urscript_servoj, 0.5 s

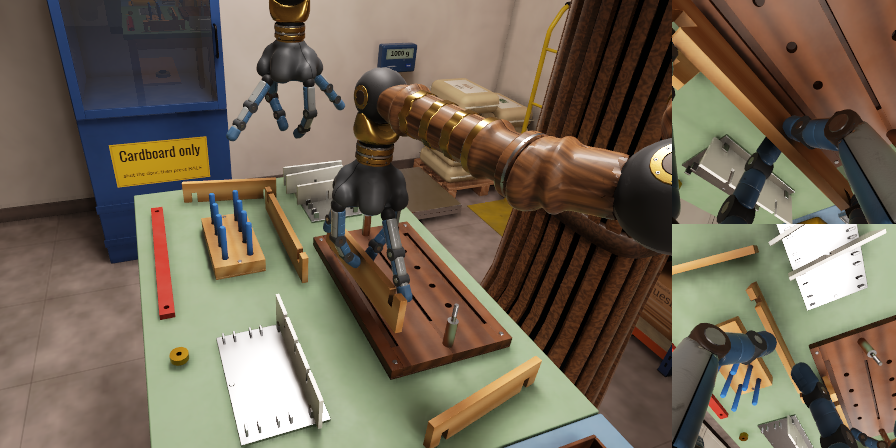R joints 60 80 -106 122 73 -82 -48, 549 -252 1077, -1 0 -100, -39 92 0, 28, tips 0 -24 179, 146 0 157, 0 24 179, -146 0 157. L joints 43 57 -108 116 48 -94 86, 517 86 961, 6 8 -100, -99 -14 -7, 5, tips 0 12 177, 122 -1 175, 0 -13 178, -128 0 172. Torso joints 544. Base. Camera 829 722 1475, -32 -78 -53, -94 35 5
servoj([1.0463, 1.4016, -1.8555, 2.1262, 1.2764, -1.4245, -0.8460]) # right
rq_move(218) # right
set_thumb([0.000, -0.024, 0.179]) # right
set_index([0.146, 0.000, 0.157]) # right
set_middle([0.000, 0.024, 0.179]) # right
set_ring([-0.146, 0.000, 0.157]) # right
servoj([0.7505, 0.9957, -1.8833, 2.0218, 0.8444, -1.6344, 1.5049]) # left
rq_move(249) # left
set_thumb([0.000, 0.012, 0.177]) # left
set_index([0.122, -0.001, 0.175]) # left
set_middle([0.000, -0.013, 0.178]) # left
set_ring([-0.128, 0.000, 0.172]) # left
set_torso([0.544])
set_base([0.000, 0.000, 0.0000])

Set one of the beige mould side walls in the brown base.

servoj([0.9265, 1.3688, -1.9202, 2.0294, 1.2301, -1.3550, -1.1730]) # right
set_index([0.146, 0.000, 0.158]) # right
set_ring([-0.146, 0.000, 0.158]) # right
servoj([0.7230, 0.9743, -1.9013, 2.0140, 0.8105, -1.6320, 1.5240]) # left
rq_move(255) # left
set_thumb([0.000, -0.016, 0.156]) # left
set_index([0.120, 0.000, 0.176]) # left
set_middle([0.000, 0.029, 0.143]) # left
set_ring([-0.130, 0.000, 0.171]) # left
set_base([0.000, 0.000, 0.0002])
